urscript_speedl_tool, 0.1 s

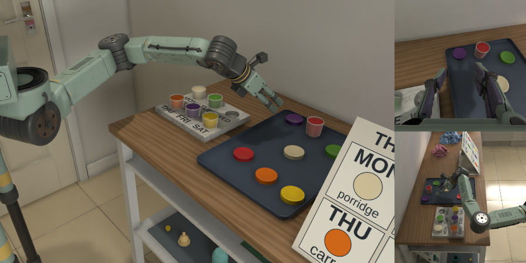R 211 513 975, 61 71 34, 49 0 -87, 60. Base. Camera 629, 0 54 84, 100 0 0

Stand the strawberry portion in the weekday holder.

speedl(in_tool([0.146, 0.131, 0.144, -0.13, 0.08, 0.13]), a=5)
rq_move(128)
set_base([0.000, 0.000, 0.00])
